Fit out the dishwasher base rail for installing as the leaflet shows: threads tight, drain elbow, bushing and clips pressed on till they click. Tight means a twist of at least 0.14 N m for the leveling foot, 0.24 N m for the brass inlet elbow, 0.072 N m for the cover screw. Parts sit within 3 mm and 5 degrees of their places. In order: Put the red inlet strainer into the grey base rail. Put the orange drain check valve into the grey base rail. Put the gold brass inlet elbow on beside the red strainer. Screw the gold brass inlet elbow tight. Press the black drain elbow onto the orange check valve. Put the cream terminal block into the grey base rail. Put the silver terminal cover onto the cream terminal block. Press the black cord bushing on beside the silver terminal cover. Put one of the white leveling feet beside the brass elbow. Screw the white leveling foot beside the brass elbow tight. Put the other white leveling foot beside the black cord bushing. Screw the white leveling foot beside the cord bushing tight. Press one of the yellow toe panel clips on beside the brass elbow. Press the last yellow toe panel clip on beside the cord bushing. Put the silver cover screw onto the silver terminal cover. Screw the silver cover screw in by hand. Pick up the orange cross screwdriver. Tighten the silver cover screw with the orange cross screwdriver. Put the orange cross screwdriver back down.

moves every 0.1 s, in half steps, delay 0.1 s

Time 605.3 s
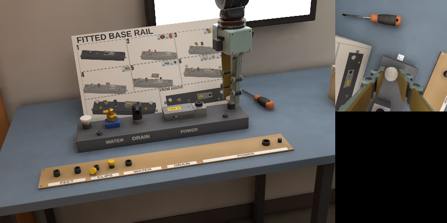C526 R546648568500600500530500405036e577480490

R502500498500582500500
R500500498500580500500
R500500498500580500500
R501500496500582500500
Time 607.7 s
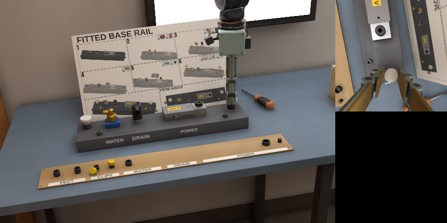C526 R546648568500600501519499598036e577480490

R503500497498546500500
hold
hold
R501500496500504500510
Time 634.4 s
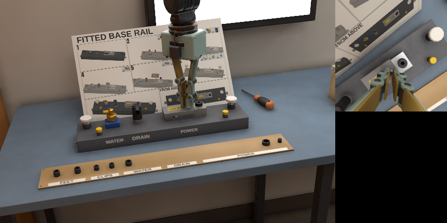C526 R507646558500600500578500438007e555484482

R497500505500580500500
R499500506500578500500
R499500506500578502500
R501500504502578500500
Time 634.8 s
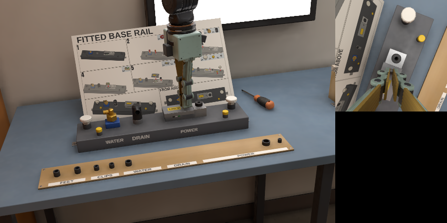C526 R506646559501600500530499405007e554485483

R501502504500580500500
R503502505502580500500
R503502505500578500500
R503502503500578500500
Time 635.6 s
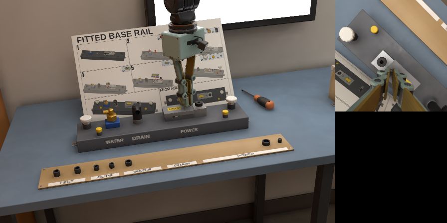C526 R507646561500600500424500436007e555486484

R506502499500578498500
R506502499498580500500
R506502499498574500510
R504500499498546500506
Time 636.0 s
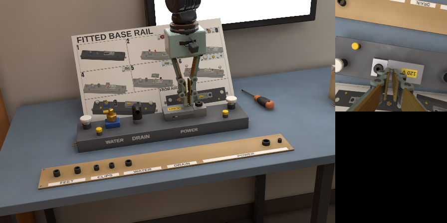C526 R508646562500600500401500489007e556486485

hold
R500502498500502498500
R500502500500494500500
R496500499500466500500
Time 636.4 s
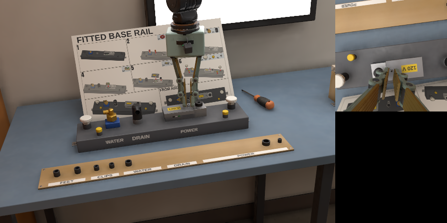C526 R509646562500600500401500510013e556486485

R496498501500434500500
R492498498500420500500
R494500499500418500500
R495500497500420500500
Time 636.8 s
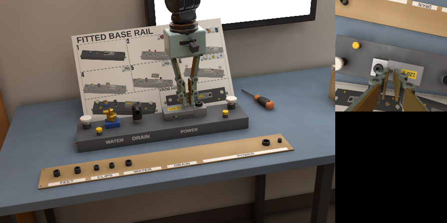C526 R508646562500600500404500471013e555486485

R495500497500422500500
R497500495500422500500
R497500495500422500500
R497500495500422500500
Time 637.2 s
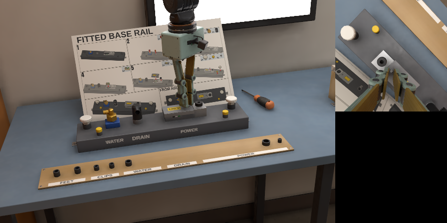C526 R507646561500600500437500422013e555486484

R497498495500422500500
R499500494500424500500
R499500494500424500500
R499500494500422500500
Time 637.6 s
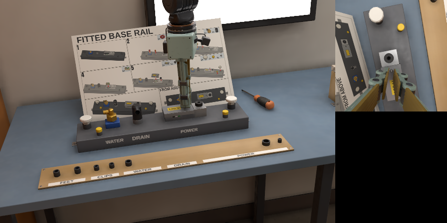C526 R507646560500600500490500401013e554485483

R501500494500422500500
R503500495500424500500
R503500495500424500500
R503500495500422500500
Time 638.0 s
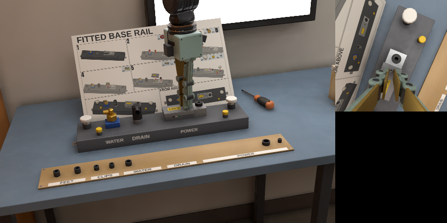C526 R507646558500600500546500411013e554484483

R503500497500422500500
R505500497500424500500
R505500497500422500500
R507500497500420500500
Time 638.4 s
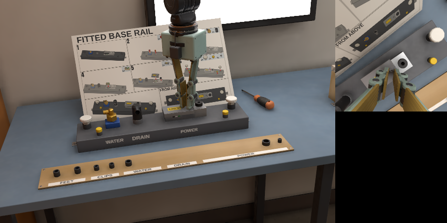C526 R508646558500600501587500451013e555483482

R506500499498420500500
R506502499498420500500
R506500501500424500487
R504500501500452500500
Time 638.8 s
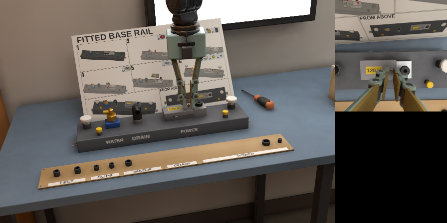C526 R509646557500600500600500508013e556483482

R502500500
R500500500500498500500
R500500500500506500500
R498500500500534500500
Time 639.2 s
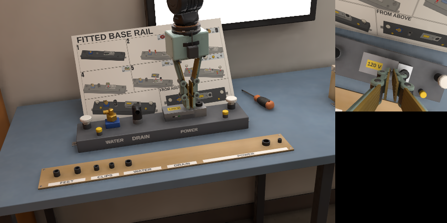C526 R509646557500600500595500530007e556483482

R494500499500564500500
R494500499500576500500
R494500501500578502500
R494500501500578502500
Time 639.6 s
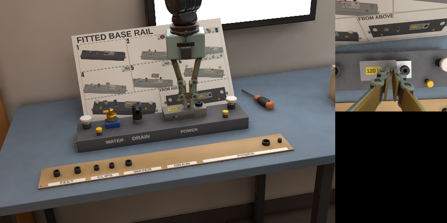C526 R508646557501600500600500491007e555483482

R495500503500578500500
R495500503500578500500
R495500503502580500500
R497500503502580502500
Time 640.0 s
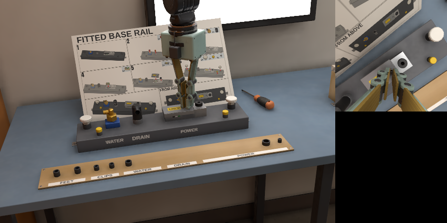C526 R507646558501600500578499438007e554484483

R497500503502578500500
R499500506500578500500
R499500506500578500500
R501500506500580500500
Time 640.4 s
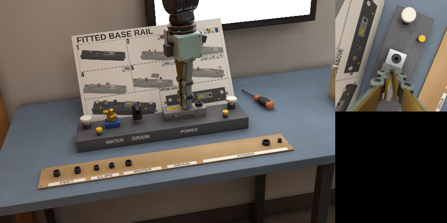C526 R506646559501600500531500405007e554485483

R501500504502580500500
R503500505502578500500
R503500505502578500500
R503500505500580500500
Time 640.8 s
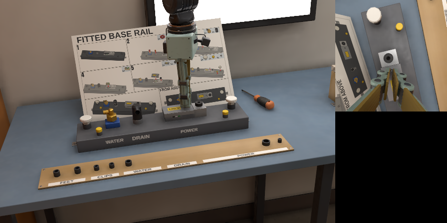C526 R506646560500600500472500404007e554485484

R503500503500580500500
R505500503500578500500
R506500501500578500500
R506500501498578498500
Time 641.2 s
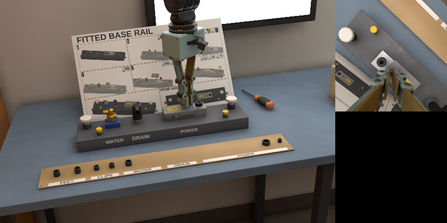C526 R507646561500600500423500436007e555486484

R506500501498578500500
R506500499500580500500
R506500499500574500510
R504500499500546498506
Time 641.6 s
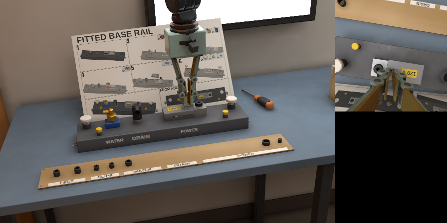C526 R508646562500600500401500489007e556486485

hold
hold
R500502500
R500500500500500500500
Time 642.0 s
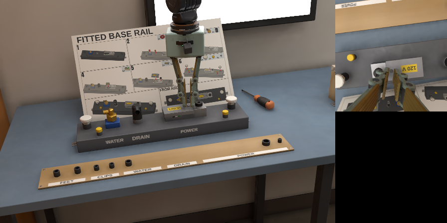C526 R509646562500600500400500510013e556486485

hold
R500500500
hold
R500500500500494500500
R498500500500466500500
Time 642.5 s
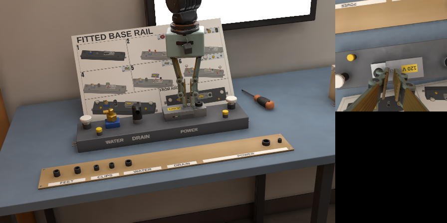C526 R509646562500600500400500510013e556486485

R494500501500436500500
R494500499500420500500
R494498499500418500500
R495498497500420500500
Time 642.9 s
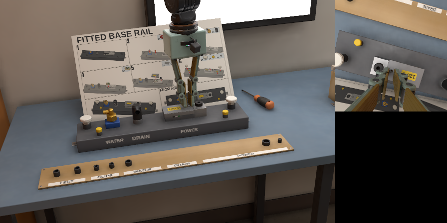C526 R508646561500600500407500463013e555486484

R495500497500422500500
R495502495500422500500
R497500495500422500500
R497498495500422500500
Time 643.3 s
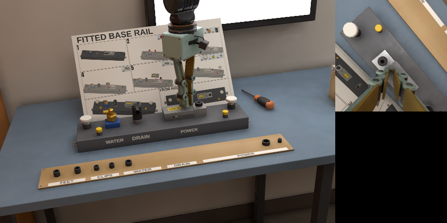C526 R507646561500600500443500418013e555486484

R497500495500422500500
R499500494500424500500
R499500494500424500500
R499500494500422500500
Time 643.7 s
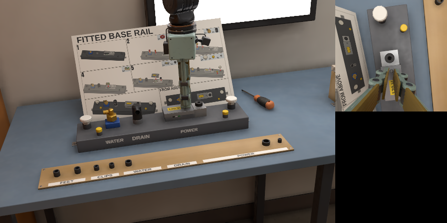C526 R507646560500600500497500400013e554485483

R501500494500422500500
R503500495500422500500
R503500495500424500500
R503502495500424500500
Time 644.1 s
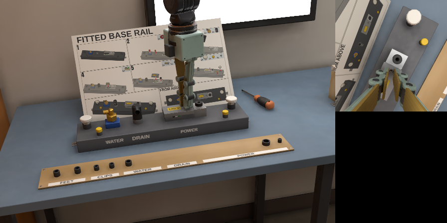C526 R507646558500600501553501415013e555484483

R503500497500424500500
R505498497500422500500
R505500497500422500500
R507500497500420500500
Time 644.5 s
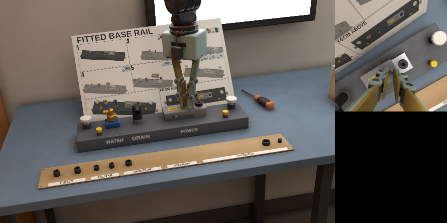C526 R508646558500600500590501457013e555483482

R506500499500420500500
R506500499500420500500
R506502501500424498487
R504500501500452498500
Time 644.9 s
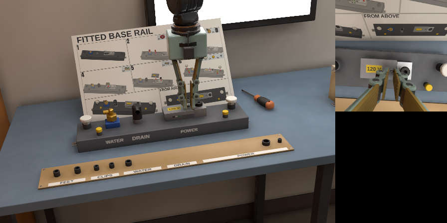C526 R509646557499600500599501515013e556483482

R502500500500482500500
hold
R500500500500506500500
R496500499500534500500
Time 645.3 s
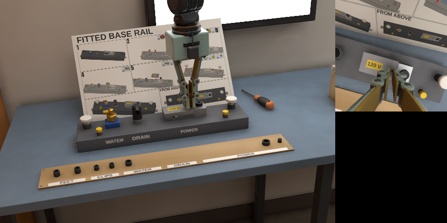C526 R509646557500600500595500530007e556483482

R494500499500564500500
R494500499500578500500
R494500501500578502500
R494500501500578502500
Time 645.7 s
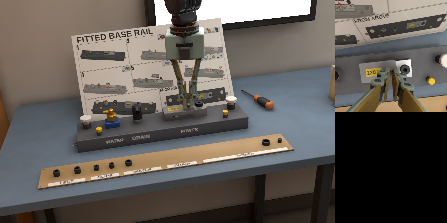C526 R508646557501600500599499484007e555483482

R495500503500578502500
R495500503500578500500
R495500503500578502500
R497500503502580502500
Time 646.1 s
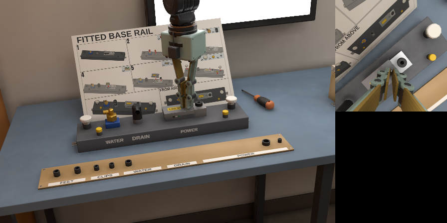C526 R507646558501600500574499432007e554484483

R497500503502580500500
R499500504500578500500
R499500506500578500500
R501500504500580500500
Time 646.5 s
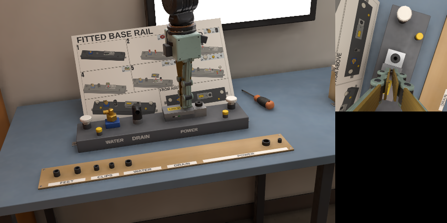C526 R506646559500600500523500403007e554485483

R501500504500580500500
R503500505500578500500
R503500505502578500500
R503500503500578498500
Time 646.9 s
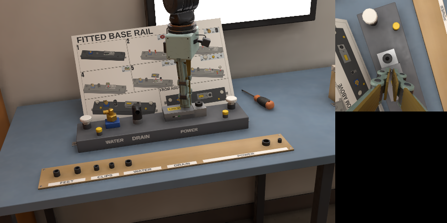C526 R507646560500600500465500406007e554486484

R503500503500580500500
R505500503500580500500
R506500501500578500500
R506500501500578498500
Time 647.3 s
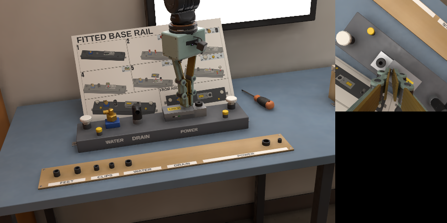C526 R507646561500600500419500442007e555486484

R506500501500578498500
R506500499500580500500
R506500499500574500510
R504500499500546500506
